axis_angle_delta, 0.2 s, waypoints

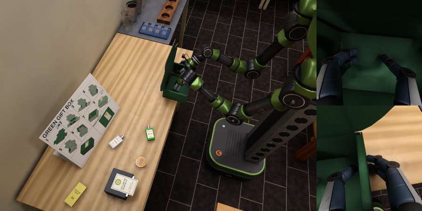R 644 -113 887, 66 -10 -74, -8 -100 6, 4, tips 0 -20 143, 12 1 145, -12 1 144. L 622 50 883, 36 5 -93, 0 -100 -5, 51, tips 0 35 146, 12 -33 147, -12 -33 147. Base. Camera 492 935 2089, 14 -51 -85, -95 -30 3

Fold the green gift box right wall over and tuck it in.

right position: 0.7 0.0 -0.3; rotation: -0.12 -0.99 0.02 1.5; gripper: 0.0; thumb: 0.0 1.8 -0.7; index: 0.0 -1.5 -0.7; middle: 0.0 -1.5 -0.7
left position: 0.7 0.0 0.2; gripper: 6.4; thumb: 0.0 0.9 0.1; index: 0.0 0.0 0.0; middle: 0.0 -0.9 0.2
base: 0.0 0.0 0.0
